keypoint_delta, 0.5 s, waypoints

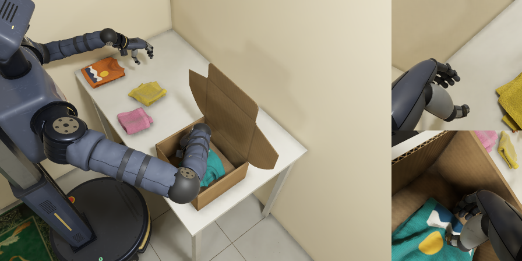R -14 1115 680, 25 96 -11, -67 26 70, 42, tips 15 18 124, 21 75 125, 4 75 125, -13 76 122, -27 77 110. L -250 1030 1172, 15 98 9, -85 17 -50, 50, tips 15 -14 125, 21 -79 125, 4 -79 125, -13 -80 122, -28 -82 109. Base. Camera 1933, 0 81 59, 100 0 0

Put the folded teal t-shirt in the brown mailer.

R505348489464518511463498527t500499500i500501500m500500500r499500500l500500500 L500500500496501498504499502t500500500i500499500m500500500r500500500l500500500 B500500500
